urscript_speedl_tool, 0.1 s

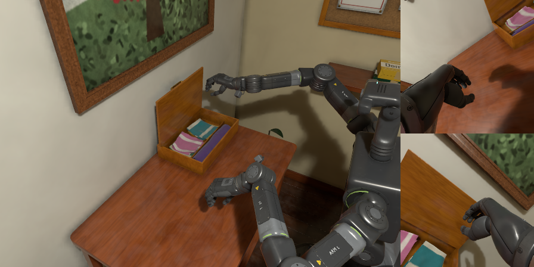R 49 714 1229, -55 78 30, -69 -63 36, 15, tips 15 32 124, 21 61 125, 4 62 125, -13 62 122, -28 64 109. L 71 830 669, -10 99 4, 93 11 -35, 23, tips 15 -28 125, 21 -66 125, 4 -66 125, -12 -66 121, -28 -68 109. Camera 982, 0 62 78, 100 0 0

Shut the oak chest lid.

speedl(in_tool([-0.053, 0.017, -0.045, 0.00, 0.00, 0.00]), a=5) # right
rq_move(214) # right
set_thumb([0.000, 0.000, 0.000]) # right
set_index([0.000, 0.000, 0.000]) # right
set_middle([0.000, 0.000, 0.000]) # right
set_ring([0.000, 0.000, 0.000]) # right
set_little([0.000, 0.000, 0.000]) # right
speedl(in_tool([0.000, 0.000, 0.000, 0.00, 0.00, 0.00]), a=5) # left
rq_move(194) # left
set_thumb([0.000, 0.000, 0.000]) # left
set_index([0.000, 0.000, 0.000]) # left
set_middle([0.000, 0.000, 0.000]) # left
set_ring([0.000, 0.000, 0.000]) # left
set_little([0.000, 0.000, 0.000]) # left
